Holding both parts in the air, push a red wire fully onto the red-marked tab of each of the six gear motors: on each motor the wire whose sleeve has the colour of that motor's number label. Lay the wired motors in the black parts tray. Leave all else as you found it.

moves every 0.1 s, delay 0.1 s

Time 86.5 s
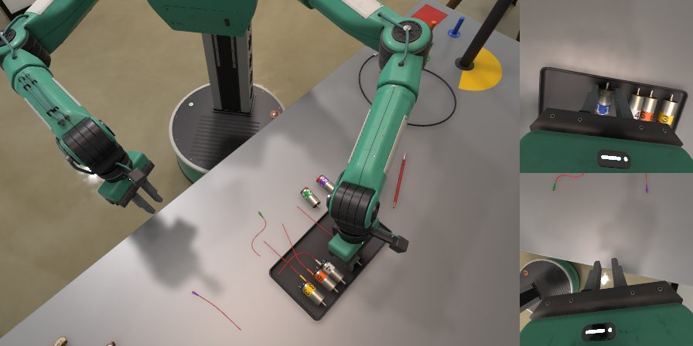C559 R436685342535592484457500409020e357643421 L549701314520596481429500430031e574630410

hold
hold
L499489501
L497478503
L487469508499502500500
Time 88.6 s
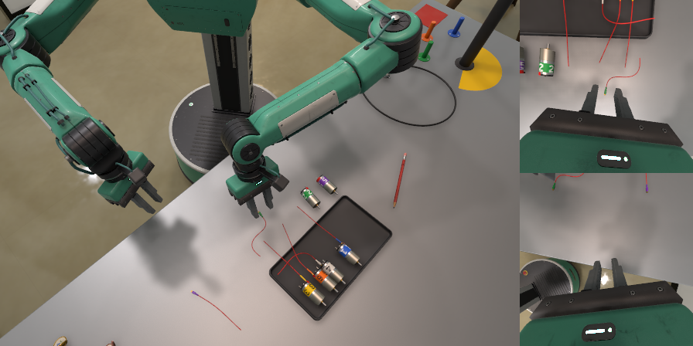C559 R436685342535592484458500409020e357643421 L497694343518595475418500442031e565622406

hold
L499503501499501500484
L498507502
L499511502500501499500
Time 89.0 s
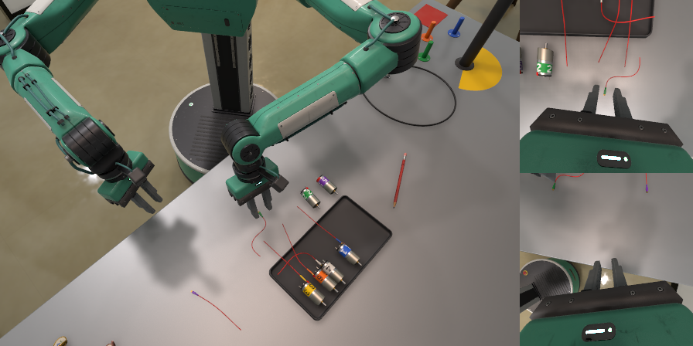C559 R436685342535592484457500409020e357643421 L497696343517595474418499443017e565622406

L499512501500501499500
L499512501
L499509501
L500505501
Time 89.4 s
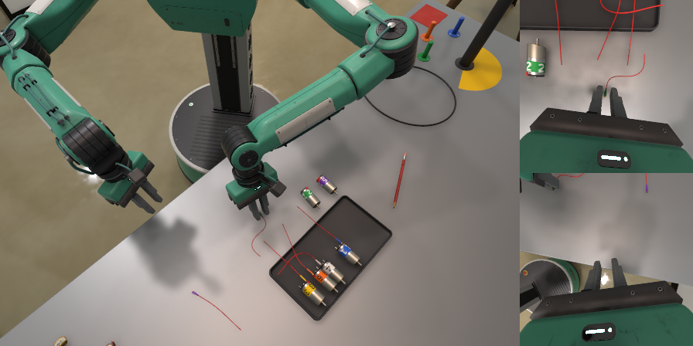C559 R436685342535592484457501409020e357643421 L496701343518595474417500444015e564625405

L500503501
hold
hold
hold
R500499501 L500501501500501500485
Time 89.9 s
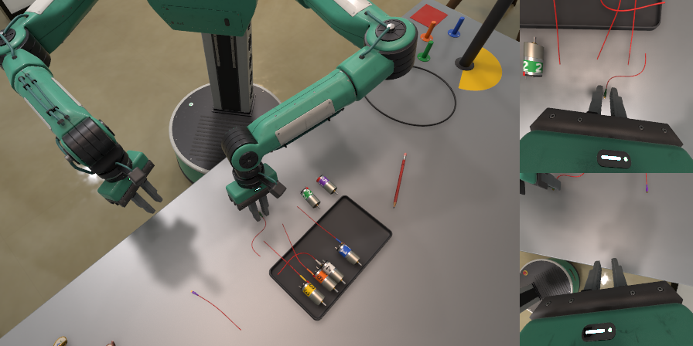C559 R436685342535592484457500409020e357643421 L496702343518595474417500444015e564626405

hold
hold
hold
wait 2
R495499500 L498492501
